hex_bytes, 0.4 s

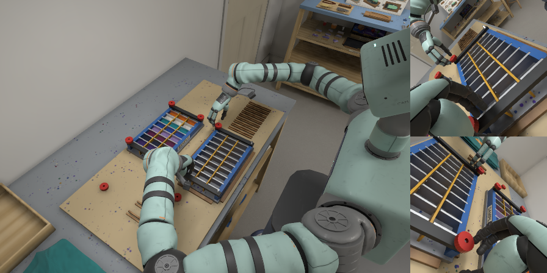R 88 707 746, 0 100 1, -79 0 -61, 35, tips 13 17 105, 21 68 106, 5 61 105. L -31 707 476, -1 100 1, -46 0 -89, 32, tips 12 -17 104, 21 -62 105, 6 -62 105. Base. Camera 784, 4 73 68, 100 -5 0

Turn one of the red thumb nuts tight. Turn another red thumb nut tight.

8D89128158048078009B68008008007FF8128008008008006EC6E580E8008088009B88008008007F27FD8027FA7F28038048017FF
